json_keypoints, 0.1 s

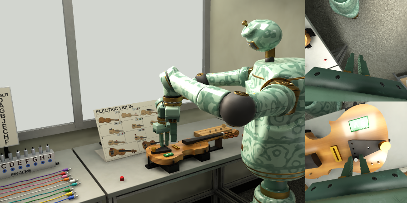R 531 -170 98, 0 1 -100, 77 64 0, 20. L 419 300 314, -1 0 -100, -7 100 0, 13. Base. Camera 292 1284 684, 19 -95 -23, -98 -19 -3
{"right": {"points": [531.0, -170.6, 217.8, 515.6, -182.6, 97.7, 546.2, -157.2, 97.8]}, "left": {"points": [420.1, 299.8, 434.1, 418.3, 316.1, 314.0, 420.6, 283.2, 314.1]}, "base": [0.0, 0.0, 0.000]}

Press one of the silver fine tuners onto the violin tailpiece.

{"right": {"points": [530.5, -170.7, 217.2, 513.2, -184.3, 97.2, 547.6, -155.7, 97.3]}, "left": {"points": [420.2, 299.8, 433.9, 418.4, 316.2, 313.9, 420.7, 283.2, 313.9]}, "base": [-0.1, 0.2, 0.000]}
